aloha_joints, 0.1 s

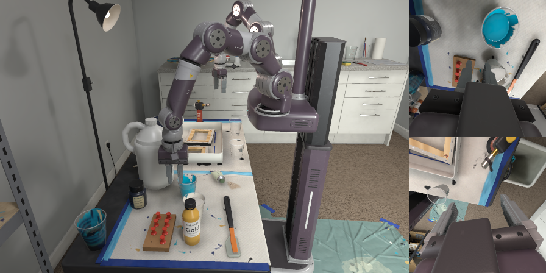R joints 44 21 20 107 0 32 -75, 321 -438 241, 1 -1 -100, 52 -86 1, 94. L joints 35 38 27 91 1 25 -118, 386 417 135, 0 -1 -100, -99 -14 0, 25. Torso joints 762. Base. Camera 152 1191 648, 15 -90 -41, -99 -15 -2
[0.609, 0.655, 0.466, 1.589, 0.019, 0.435, -2.061, 0.27, 0.765, 0.371, 0.340, 1.863, 0.005, 0.559, -1.314, 1.00, 0.762, 0.000, 0.000, 0.000]

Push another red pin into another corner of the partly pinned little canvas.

[0.693, 0.827, 0.388, 1.380, 0.000, 0.541, -2.142, 0.27, 0.765, 0.371, 0.340, 1.863, 0.004, 0.559, -1.312, 1.00, 0.762, 0.000, 0.000, 0.000]
